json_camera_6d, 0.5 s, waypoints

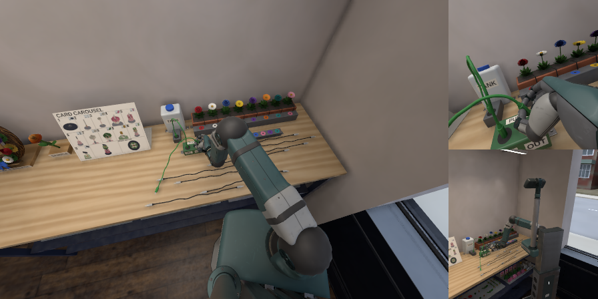R -176 -47 985, -82 1 57, 31 -84 46, 1, tips 17 35 105, 19 57 108, 7 45 64. Base. Head 10 57. Camera 893, 0 -54 -84
{"arm": {"position": [-0.176, -0.047, 0.985], "rotation": [-0.478, -0.549, -0.686, 0.306, -0.836, 0.456], "gripper": 0.001, "thumb": [0.017, 0.035, 0.105], "index": [0.019, 0.057, 0.108], "middle": [0.007, 0.045, 0.064]}, "base": [0.000, 0.000, 0.000], "head": [0.172, 0.998]}

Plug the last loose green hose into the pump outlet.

{"arm": {"position": [-0.176, -0.047, 0.985], "rotation": [-0.478, -0.550, -0.685, 0.307, -0.835, 0.456], "gripper": 0.000, "thumb": [0.019, 0.048, 0.098], "index": [0.021, 0.043, 0.099], "middle": [0.007, 0.044, 0.064]}, "base": [0.000, 0.000, 0.000], "head": [0.172, 0.998]}
